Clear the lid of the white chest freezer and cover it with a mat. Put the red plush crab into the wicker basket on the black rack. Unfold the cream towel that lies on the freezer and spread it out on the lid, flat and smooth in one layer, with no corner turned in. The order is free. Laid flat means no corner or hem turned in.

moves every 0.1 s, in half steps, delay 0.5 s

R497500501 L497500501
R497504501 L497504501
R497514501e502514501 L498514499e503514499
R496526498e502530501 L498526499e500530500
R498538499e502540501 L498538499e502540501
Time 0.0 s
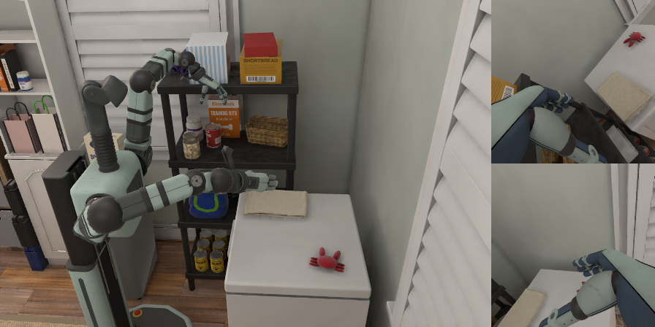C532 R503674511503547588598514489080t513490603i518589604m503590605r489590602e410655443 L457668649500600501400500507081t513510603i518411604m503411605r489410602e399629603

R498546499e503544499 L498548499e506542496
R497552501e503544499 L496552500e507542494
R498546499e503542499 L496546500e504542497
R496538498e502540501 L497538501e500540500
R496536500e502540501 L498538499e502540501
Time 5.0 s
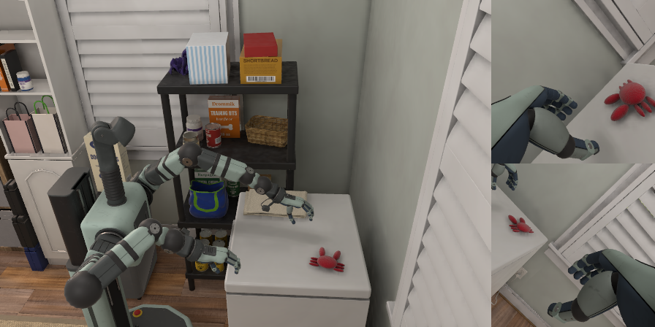C532 R477736476533594506595468497049t513508605i517570605m504571605r490571602e391701427 L546754556534593487407535511053t513492605i518427606m504427605r490428602e440690578

L498496504499500497500t500502500i500501500m500501500
Rt500499500
hold
hold
L496500503
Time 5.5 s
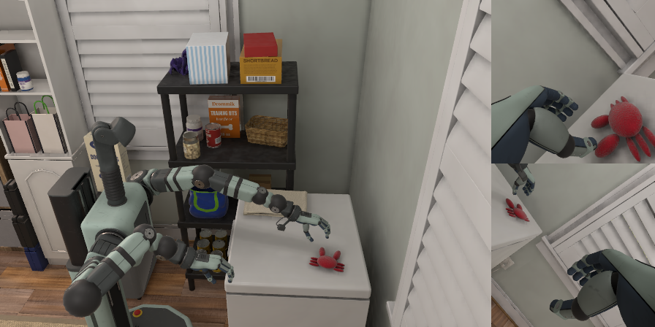C532 R473740471537592492593463501042t513512605i517567605m504568605r490568602e390705424 L559762542538591485409540512047t513489605i517430605m504430605r490430602e450712573

hold
L496498505
hold
hold
hold
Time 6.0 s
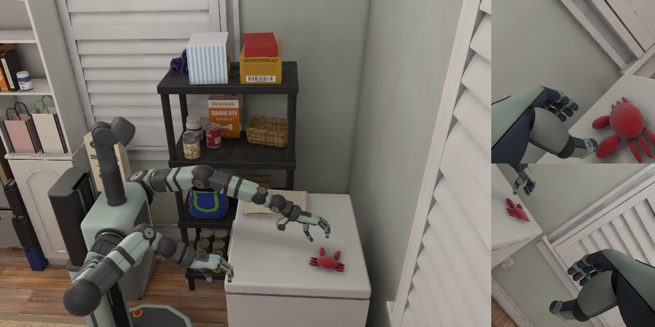C532 R473740471537592492593463501044t512511605i517568605m504568605r490568602e390705424 L559762543539591485409541512048t513491605i517430605m504430605r490430602e450712573

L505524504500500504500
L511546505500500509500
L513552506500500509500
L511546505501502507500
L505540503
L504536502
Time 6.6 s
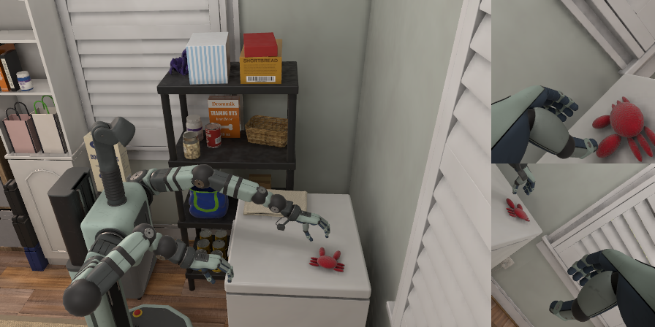C532 R473740471537592492593463501044t512511605i517568605m504568605r490568602e390705424 L559762543539591485409541512048t513491605i517430605m504430605r490430602e450712573

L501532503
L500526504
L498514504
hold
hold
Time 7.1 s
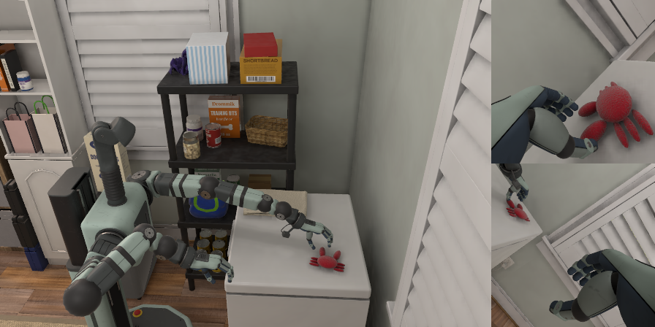C532 R473740471537592492593463501044t512511605i517568605m504568605r490568602e390705424 L562774543532593485407534513048t513491605i517430605m504430605r490430602e455727575

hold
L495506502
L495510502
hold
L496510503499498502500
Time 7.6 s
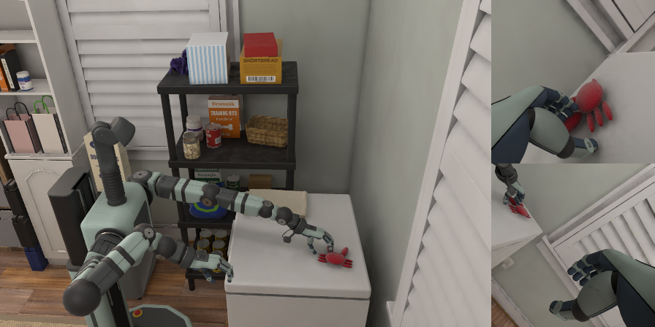C532 R473740471537592492593463501044t512511605i517568605m504568605r490568602e390705424 L563780543533593485407535513048t513491605i517430605m504430605r490430602e456736576

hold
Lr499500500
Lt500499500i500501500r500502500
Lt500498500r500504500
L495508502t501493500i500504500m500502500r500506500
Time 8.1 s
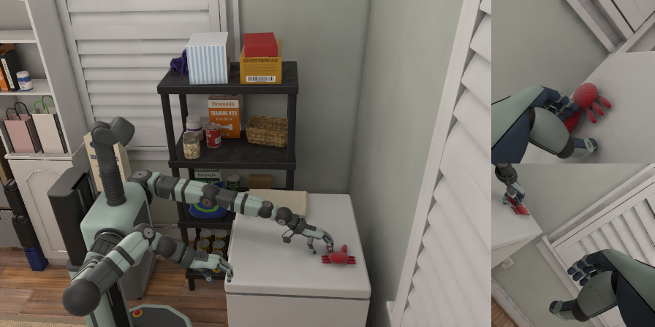C532 R472739471537592492593463501044t512511605i517568605m504568605r490568602e390705424 L563780543533593485407535513047t512490605i517430605m504430605r490430602e456737576

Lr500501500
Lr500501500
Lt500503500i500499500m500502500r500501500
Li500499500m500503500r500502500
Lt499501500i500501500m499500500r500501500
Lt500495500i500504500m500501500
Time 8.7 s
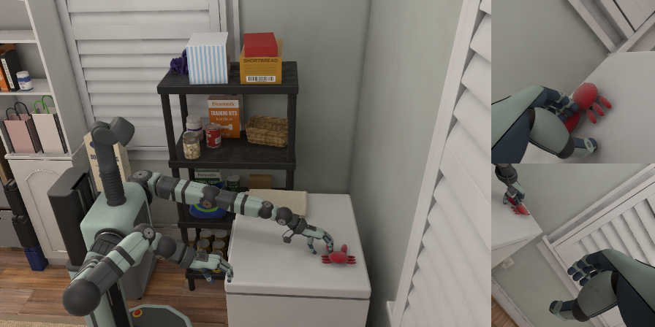C532 R473740471537592492593463501044t512511605i517568605m504568605r490568602e390705424 L563780543533593485407534512045t512489605i517432606m504430605r490431602e456738576

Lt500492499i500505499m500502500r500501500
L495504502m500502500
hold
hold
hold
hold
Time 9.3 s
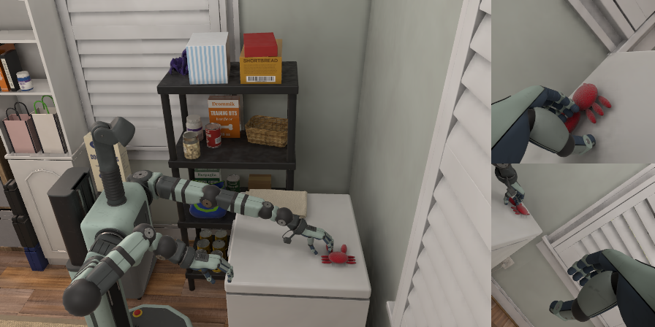C532 R473740471537592492593463501044t512511605i517568605m504568605r490568602e390705424 L563780543533593485407535512040t513485605i517435606m503431605r489432602e456737576

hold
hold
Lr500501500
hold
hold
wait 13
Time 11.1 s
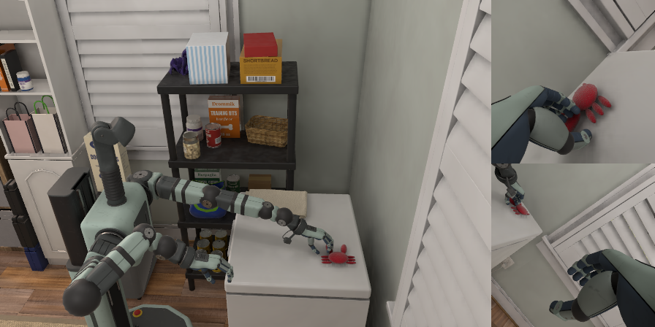C532 R473740471537592492593463501044t512511605i517568605m504568605r490568602e390705424 L563780543533593485407535512030t513478604i517439605m503432605r489433602e456738576

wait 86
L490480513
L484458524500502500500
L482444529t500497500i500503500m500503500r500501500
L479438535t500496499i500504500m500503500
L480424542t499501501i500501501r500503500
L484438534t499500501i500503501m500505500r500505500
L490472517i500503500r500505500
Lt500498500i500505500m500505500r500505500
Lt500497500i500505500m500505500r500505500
